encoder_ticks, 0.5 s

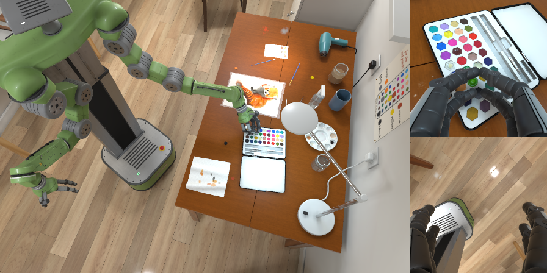R joints 72 -48 74 94 117 157 157, 190 -457 139, 10 -4 -99, -42 -91 -1, 126, tips 18 -74 147, 18 74 147, -18 74 147, -18 -74 147. L joints 27 16 35 38 45 -64 76, 698 410 44, 67 -8 -74, 3 -99 14, 0, tips 18 7 146, 18 -6 146, -18 -10 145, -18 11 146. Torso joints 677. Base. Camera 911 -217 1352, -28 30 -91, 78 63 -3
2865,1500,2895,3118,3383,3839,3839,126,18,-74,147,18,74,147,-18,74,147,-18,-74,147,2359,2232,2445,2476,2560,1319,2910,0,18,7,146,18,-6,146,-18,-10,145,-18,11,146,677,0,0,2048

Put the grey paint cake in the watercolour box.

2865,1500,2895,3117,3383,3839,3839,126,18,-74,147,18,74,147,-18,74,147,-18,-74,147,2340,2207,2459,2498,2504,1338,2922,0,18,5,145,18,-3,145,-18,-8,144,-18,8,145,677,0,0,2048
